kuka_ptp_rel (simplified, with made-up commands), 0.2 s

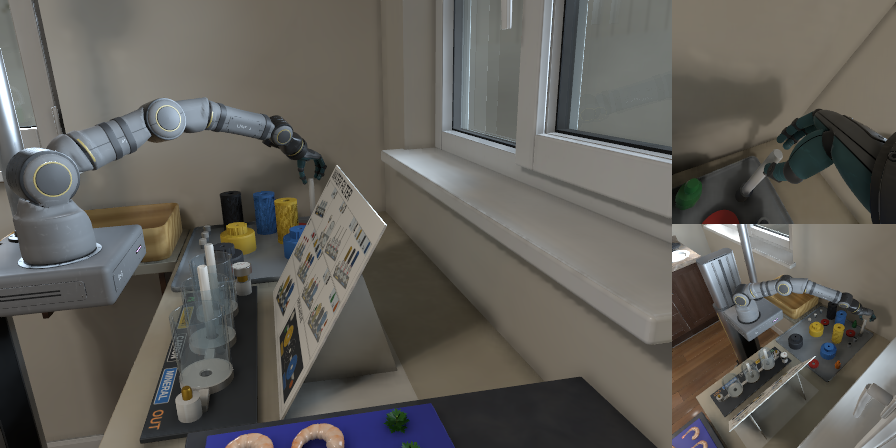R joints -39 65 -10 42 34 27 -11, 605 440 147, 1 31 -95, 85 49 17, 32, tips 12 17 105, 18 62 105, 4 62 105. Torso joints 562. Base. Camera 484 -1009 449, 12 95 -29, 99 -14 -5

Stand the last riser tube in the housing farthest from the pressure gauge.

PTP_REL {A1 0.10, A2 0.40, A3 0.30, A4 0.02, A5 0.03, A6 -0.45, A7 -0.27}
GRIP(32.5)
